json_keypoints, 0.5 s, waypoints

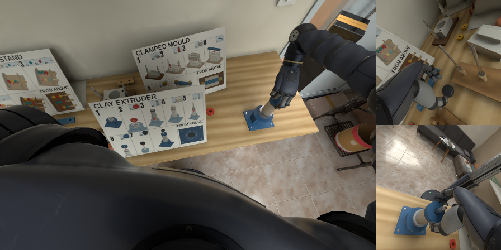R 539 -221 202, 0 0 -100, -98 -18 0, 49, tips 15 16 124, 24 80 125, 7 80 125, -10 40 63, -21 39 57. L 133 679 70, 0 0 -100, -99 16 0, 45, tips 15 -17 125, 23 -77 126, 6 -77 125, -10 -40 66, -22 -39 59. Base. Head 18 68. Camera 104 18 759, 36 12 -93, 31 -95 0
{"right": {"points": [539.1, -220.8, 321.7, 572.5, -214.9, 201.6, 504.8, -227.5, 201.9], "thumb": [14.6, 16.2, 124.2], "index": [24.2, 80.2, 125.4], "middle": [6.6, 79.9, 125.0], "ring": [-9.9, 39.9, 63.3], "little": [-20.9, 39.5, 56.7]}, "left": {"points": [132.2, 678.9, 189.7, 100.6, 684.0, 69.6, 164.7, 673.3, 69.9], "thumb": [15.3, -16.7, 124.8], "index": [23.3, -76.7, 125.5], "middle": [6.1, -76.6, 125.1], "ring": [-9.6, -40.1, 66.4], "little": [-21.5, -39.2, 59.1]}, "base": [0.0, 0.0, 0.000], "head": [0.314, 1.187]}

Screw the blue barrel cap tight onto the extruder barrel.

{"right": {"points": [538.9, -221.4, 320.4, 561.6, -236.1, 200.4, 516.6, -207.1, 200.3], "thumb": [16.7, 36.1, 120.2], "index": [22.7, 69.8, 124.4], "middle": [6.5, 69.4, 123.1], "ring": [-9.8, 40.5, 58.2], "little": [-20.7, 39.7, 53.8]}, "left": {"points": [132.4, 678.8, 189.7, 100.6, 683.9, 69.6, 165.0, 673.2, 69.9], "thumb": [15.5, -16.7, 124.9], "index": [23.3, -77.2, 125.1], "middle": [6.1, -77.3, 125.6], "ring": [-9.7, -40.8, 65.9], "little": [-21.4, -39.2, 59.1]}}
